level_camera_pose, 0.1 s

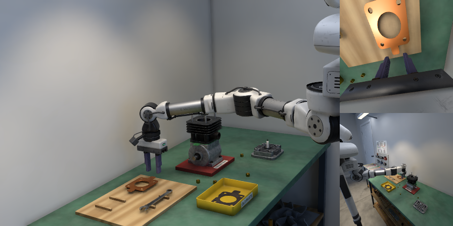R -97 626 1614, 0 100 -1, -83 0 56, 37. Base. Camera 680, -1 25 97, 100 6 0
R476657653500600499417500556037 B500500500

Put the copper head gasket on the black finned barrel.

R476661653500600500417500556037
